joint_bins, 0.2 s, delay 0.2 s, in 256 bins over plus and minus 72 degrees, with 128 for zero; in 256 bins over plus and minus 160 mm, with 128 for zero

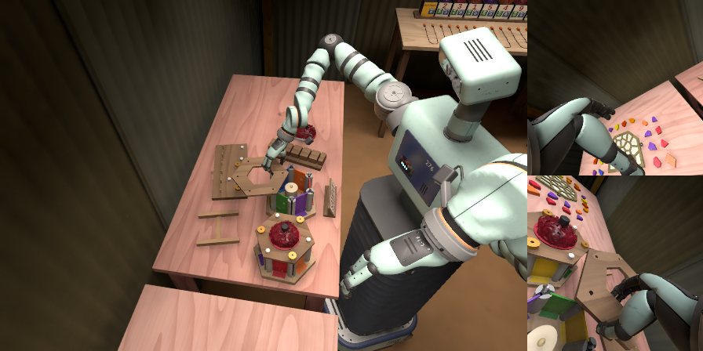R joints 73 93 -92 129 63 -42 66, 402 -290 1095, 1 0 -100, 95 33 1, 41, tips 12 13 104, 20 66 105, 6 66 105. L joints 120 86 -68 85 141 -123 72, 421 342 1529, 0 0 -100, -100 0 0, 81, tips 13 10 103, 18 -89 104, 3 -90 105. Torso joints 408. Base. Camera 613 498 1987, -13 -64 -76, -97 24 -3

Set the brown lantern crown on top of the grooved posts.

122 136 122 131 133 144 97 82 128 128 128 128 128 128 128 128 128 128 128 128 128 128 128 128 255 128 128 128 128 128 128 128 128 128 128 128 128 128
